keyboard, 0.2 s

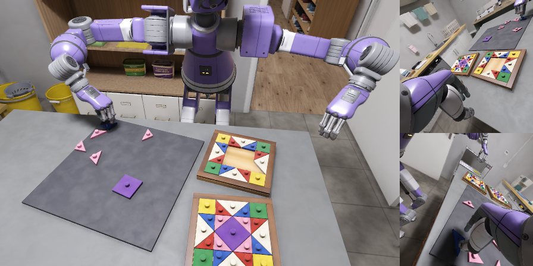R -344 589 722, 0 100 -1, 91 0 -41, 13, tips 14 27 125, 15 67 126, 6 44 74, -10 40 66. L 383 488 554, 0 100 0, 73 0 68, 25, tips 15 -27 124, 21 -67 125, 4 -67 125, -12 -67 122. Base. Camera 638, 0 67 74, 100 -1 0

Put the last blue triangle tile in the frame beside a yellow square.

R> f1 x1 L> x1
